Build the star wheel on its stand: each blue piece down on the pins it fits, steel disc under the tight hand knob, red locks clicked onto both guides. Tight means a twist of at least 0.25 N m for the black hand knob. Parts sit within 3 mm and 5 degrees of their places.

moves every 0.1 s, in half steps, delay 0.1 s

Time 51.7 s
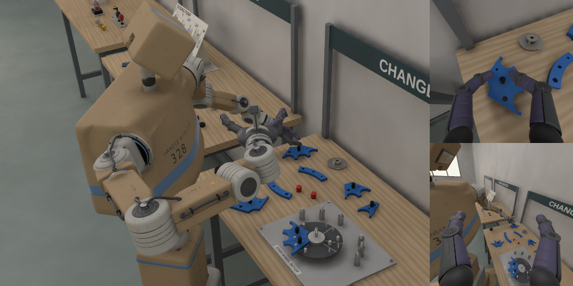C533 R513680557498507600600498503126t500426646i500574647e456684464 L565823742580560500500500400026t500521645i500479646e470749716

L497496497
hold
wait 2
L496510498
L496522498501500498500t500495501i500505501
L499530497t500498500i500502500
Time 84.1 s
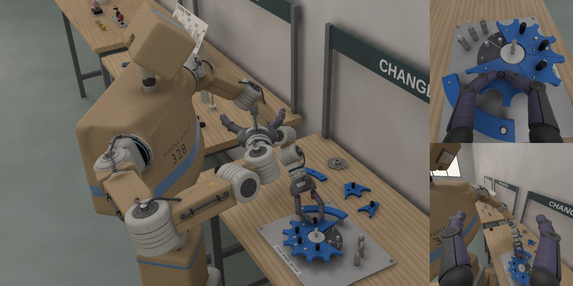C533 R513680556498507600600498503126t500426646i500574647e456684464 L563820615527568431406502465010t500513645i500486646e512741698

L492462518t500507500i500493500
L484452541502494501500t500505501i500495501
L474452563502492501500t500506501i500494501
L469460578502490501500t500508500i500492500
L469472585501488503500t500507500i500493500
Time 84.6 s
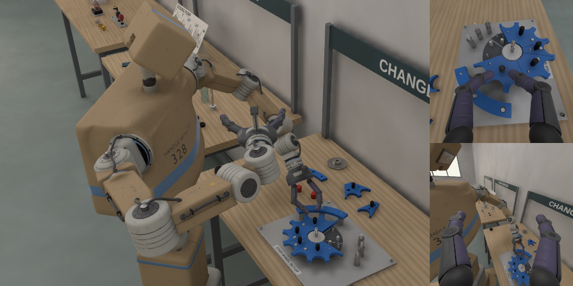C533 R513680556498507600600498503126t500426646i500574647e456684464 L561812623529569433408502461027t500522646i500479647e510735708

L468486586501488503500
L470494583499488502500
L472506568499492502500
L478514549500494500500
L487516529502496501500
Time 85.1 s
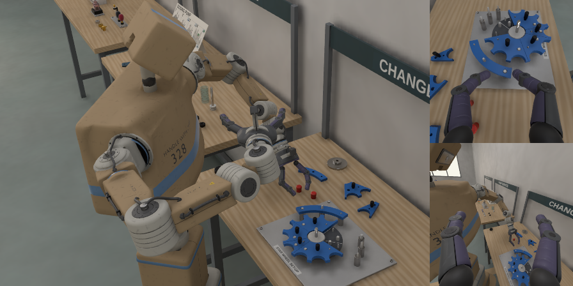C533 R513680557498507600600498503126t500426646i500574647e456684464 L554809644534570437412500452040t500529646i500472647e500726722

L494512513
L497506503
hold
hold
hold
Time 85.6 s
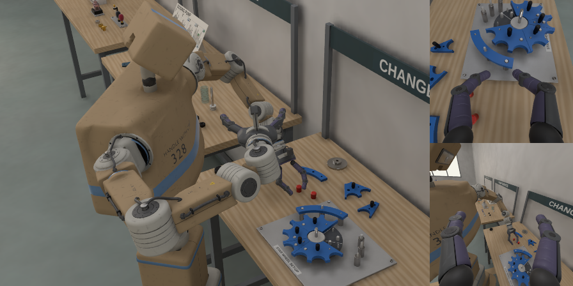C533 R513680557498507600600498503126t500426646i500574647e456684464 L552812648535570438413500451040t500529646i500472647e498726723

B502499499
L498498499 B508497496
B516494491
B524491486
B531489482
B537486479
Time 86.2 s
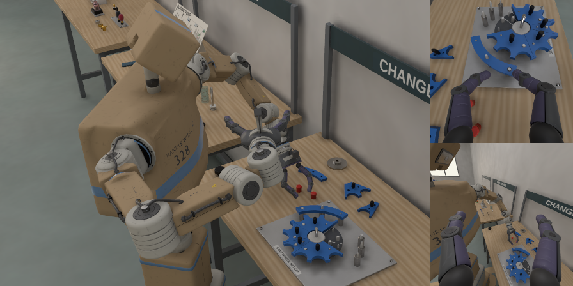C533 R516680552500507600600498500126t500426646i500574647e458684460 L558812642534570437412500453040t500529646i500472647e506726718

B541484477
B542483476
B542484476
B539485477
B535487479
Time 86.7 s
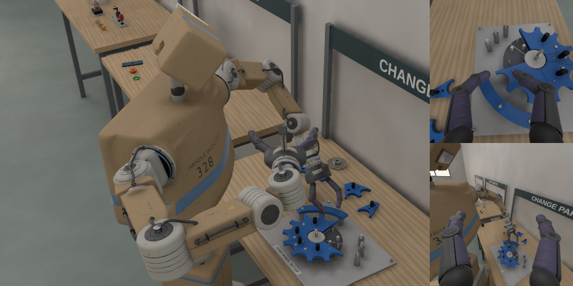C533 R531680532508507599600498492126t500426646i500574647e464684445 L579812618528570435408500460040t500529646i500472647e533726699

B529489483
B523491487
B514495492
hold
hold
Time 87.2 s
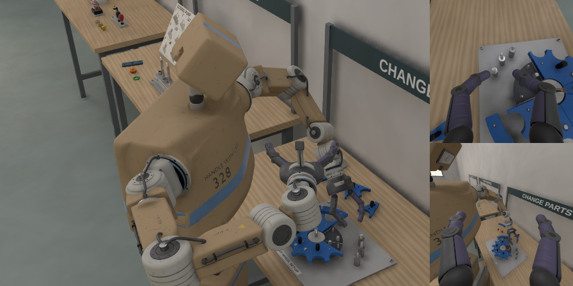C533 R538680517514507599599498487126t500426646i500574647e466684435 L592812602525571434406500465040t500529646i500472647e550725685

L497494507 B500500500
L497484516500498500500
L497472531502496501500
L489470563502490501500
L482474593502488501500
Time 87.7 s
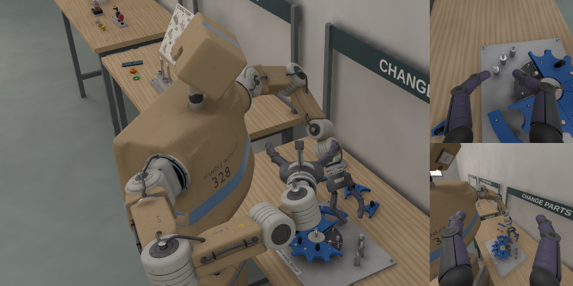C533 R538680518514507599599498486126t500426646i500574647e467684435 L592809605525571434407500464040t500529646i500472647e550722687

L476482612502486501500
L477490615502486501500
L480498609502484501500
L481500610502484501500
L480504607502486501500
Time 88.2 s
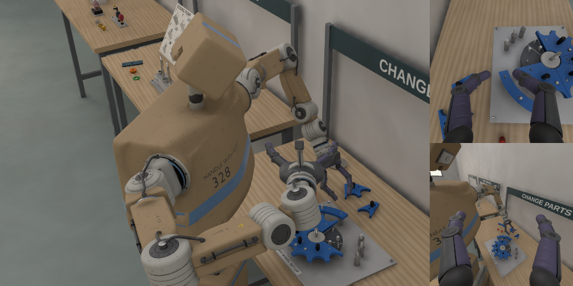C533 R538680518514507599599498486126t500426646i500574647e467684435 L587806633533572439412500452040t500529646i500472647e543707696

L479506611502486501500
L480510609502484501500
L480512609504484502500
L478516608504486502500
L480516603502486501500
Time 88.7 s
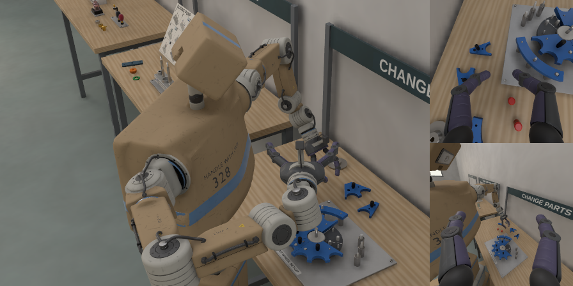C533 R538680518514507599599498486126t500426646i500574647e467684435 L584809662539574446419500441040t500529646i500472647e540702698

L485514579502488501500
L488512556502492501500
L491510540503494499500
L490510537503494499500
L493510536500494500500
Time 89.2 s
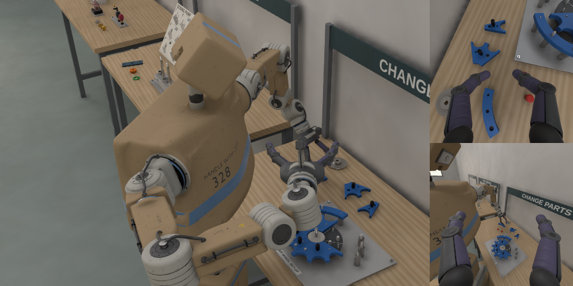C533 R538680518514507599599498486126t500426646i500574647e467684435 L581813681543575450424499435040t500529646i500472647e538708698

L491514540500494500500
L490518546502492501500
L488520552502492501500
L487520553502492501500
L490526548503492499500
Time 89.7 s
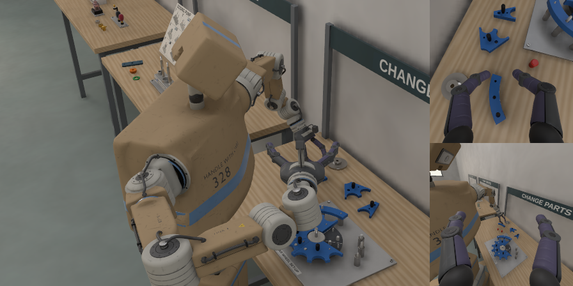C533 R538680518514507599599498486126t500426646i500574647e467684435 L579818693545576453428499430040t500529646i500472647e532716699

L491538544503494499500e462562487
L493536530502496501500
L493524515
L499512502501498498500
hold
